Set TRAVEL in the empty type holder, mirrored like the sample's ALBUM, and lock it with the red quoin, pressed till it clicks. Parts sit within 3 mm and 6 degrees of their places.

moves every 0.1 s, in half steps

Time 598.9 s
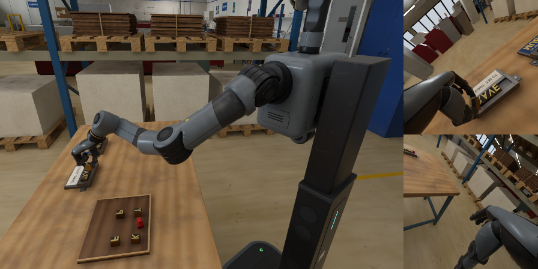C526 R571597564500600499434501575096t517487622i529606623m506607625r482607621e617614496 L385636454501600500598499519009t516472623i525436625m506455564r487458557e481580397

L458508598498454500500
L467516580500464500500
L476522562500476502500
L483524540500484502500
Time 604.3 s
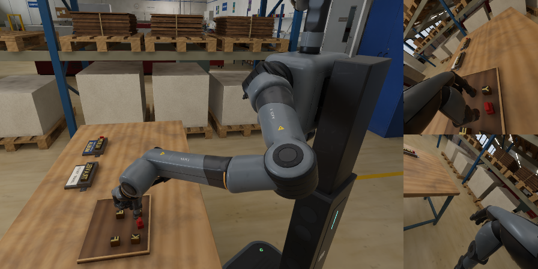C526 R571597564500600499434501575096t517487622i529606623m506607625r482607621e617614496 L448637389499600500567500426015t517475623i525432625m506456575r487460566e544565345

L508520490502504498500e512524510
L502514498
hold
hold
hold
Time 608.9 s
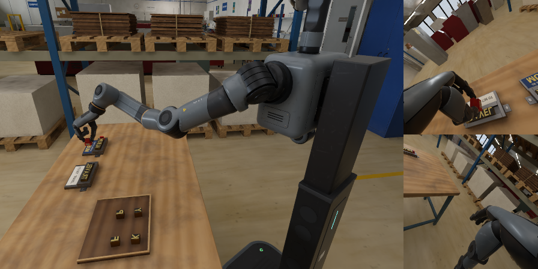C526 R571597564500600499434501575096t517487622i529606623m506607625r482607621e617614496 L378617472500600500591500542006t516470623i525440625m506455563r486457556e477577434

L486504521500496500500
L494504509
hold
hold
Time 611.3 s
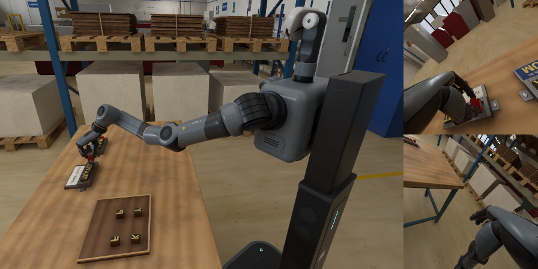C526 R571620564500600499434501575096t517487622i529606623m506607625r482607621e617637496 L376641475500600500590500544006t518470623i525440625m506455563r486457556e476596439

L498506498t502485496
L498508500
L500512500
L502512498
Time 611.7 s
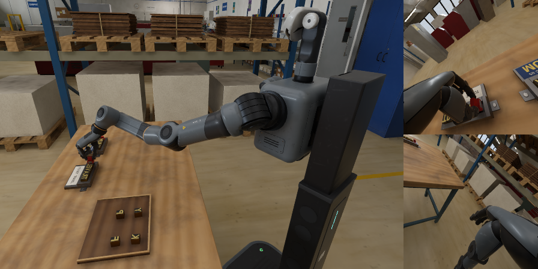C526 R571620564500600499434501575096t517487622i529606623m506607625r482607621e617637496 L375643475500600500590500544006t517470623i525439625m506455563r486457556e476595440

L502510498
L500510500
L500510500
L502510500
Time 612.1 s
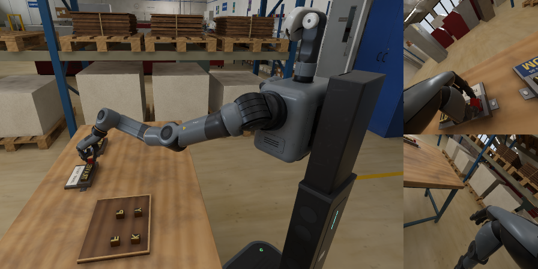C526 R571620564500600499434501575096t517487622i529606623m506607625r482607621e617637496 L375645474500600500590500544006t517469623i525439625m506455563r486457556e477596440

L502512500
L500512500
hold
hold
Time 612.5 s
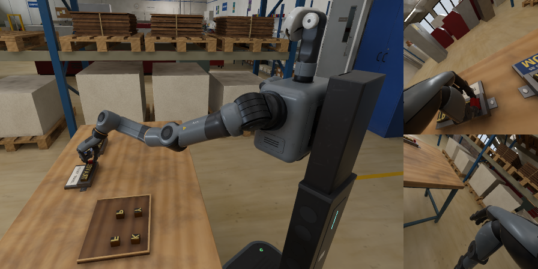C526 R571620564500600499434501575096t517487622i529606623m506607625r482607621e617637496 L375647474500600500590500544006t517469623i525439625m506455563r486457556e477596441

R502500500
hold
hold
hold
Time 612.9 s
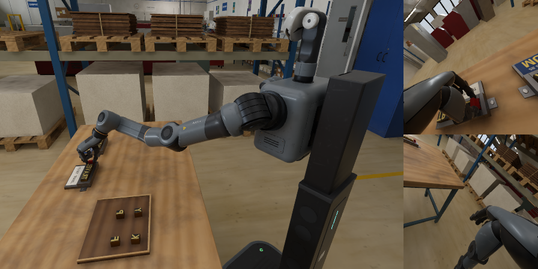C526 R571620564500600499434501575096t517487622i529606623m506607625r482607621e617637496 L375647474500600500590500544006t517469623i525439625m506455563r486457556e477596441

L500500500t501493498i499507497
Lt500499500i500501500
Lt500501500i500499500
L502494500t500502500i500499500
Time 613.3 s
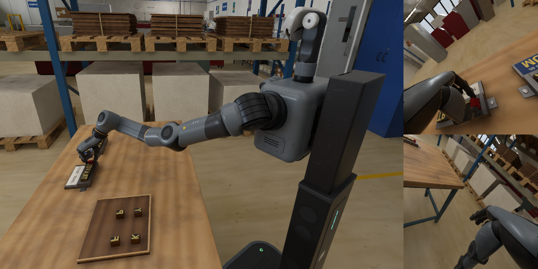C526 R571620564500600499434501575096t517487622i529606623m506607625r482607621e617637496 L375647474500600500590500544008t517471623i525437625m506455563r486457556e477596441

L502484500t500502500i500498500
L500474498t500502500i500498500
L500474500t500502500i500497500
L500480502i500497500m500501504r500501504
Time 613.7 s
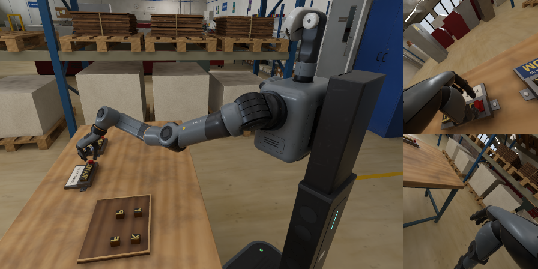C526 R571620564500600499434501575096t517487622i529606623m506607625r482607621e617637496 L376642474500600500590500544012t517473623i525435625m506455563r486457556e476596439

Lm500502507r500501505
L500496500t500501500m500502507r500501505
Lm500500506r500501506
L500500500m500499505r500501505
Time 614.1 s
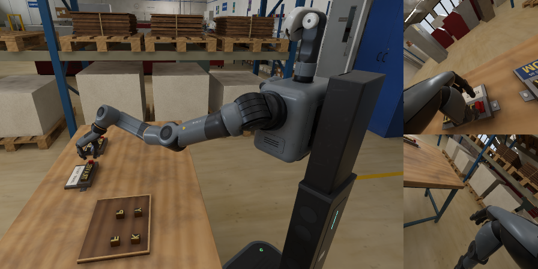C526 R571620564500600499434501575096t517487622i529606623m506607625r482607621e617637496 L375641474500600500590500544013t517474623i525433625m506457572r487459564e476595439

Lr500501504
Lt500498500i500503500
Lt500496500i499505500m500500501
L500502500t500496500i499505500
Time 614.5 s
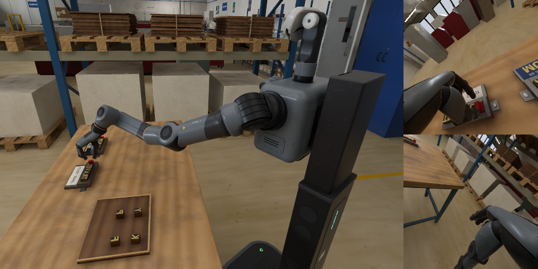C526 R571620564500600499434501575096t517487622i529606623m506607625r482607621e617637496 L375642475500600500590500544009t517472623i525437625m506456575r487460566e476595440

Lt500496500i499506500
Lt500497500i499506500
Lt500497500i499506500
L500500500t500497500i499506499
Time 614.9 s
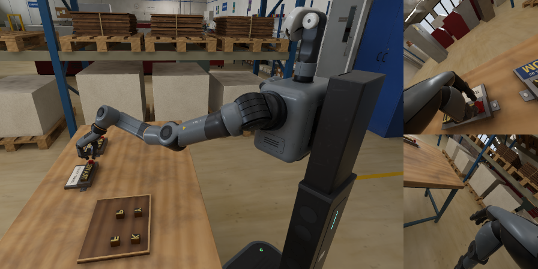C526 R571620564500600499434501575096t517487622i529606623m506607625r482607621e617637496 L375642475500600500590500544002t517468623i524444625m506456575r487460566e476595440

L500502500t500496500i499506499
L500506500t500496500i500505500
L500514500t500496500
L500524500t500496500
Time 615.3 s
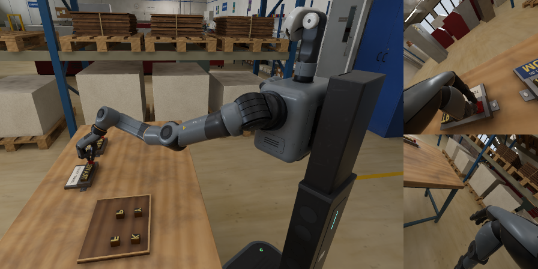C526 R571620564500600499434501575096t517487622i529606623m506607625r482607621e617637496 L375643474500600500590500544000t517463623i524449625m506456575r487460566e476595440

L502534500t500496500
L504544501t500496500
L504552501t500495500
L502556502t501495498i500507497m500500499
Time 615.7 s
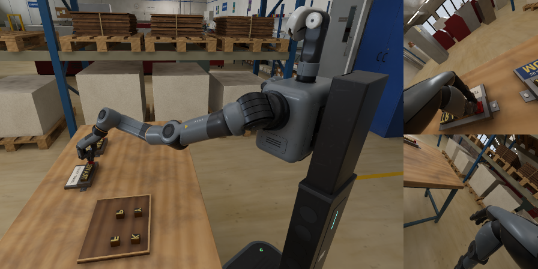C526 R572619564499600499434500575096t517487622i529606623m506607625r482607621e617637496 L375643474497600501590502544000t517462624i524450625m506456575r487460566e477595441

L502558502t501489496i499513495m500500497r500500497
Lt502484493i498517492
R491502504 L505556503m500500497r500500497
L505556503m500500497r500500497
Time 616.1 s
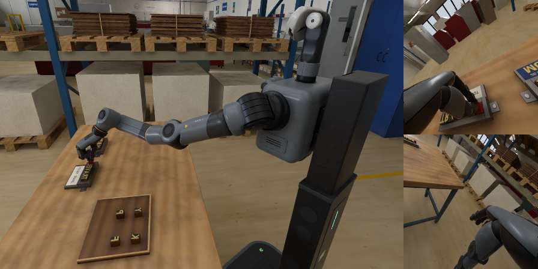C526 R572619564499600499434500575096t517487622i529606623m506607625r482607621e617637496 L375644474497600501590503544000t516463624i524451624m506456571r487460563e477595442

L505554503m500500497r500500497
L505540503
L505524503m500500497r500500497
L505506503
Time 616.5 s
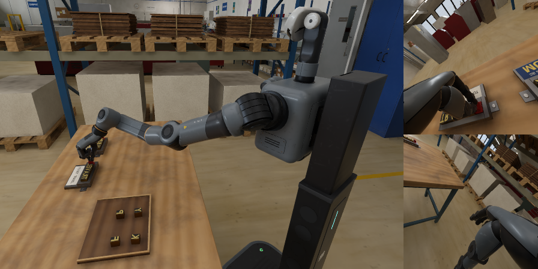C526 R572620564500600499434500575096t517487622i529606623m506607625r482607621e617637496 L375644475499600500590501544000t515462623i523453624m506456568r487460560e477595441

L504488501m500500498
R498500500 L502474500t503494498i500504498m500500501r500500501
L501462496t503511501i502484502m500500505r500500505
R500500498 L503446495t502522501i502473502m500500507r500500507
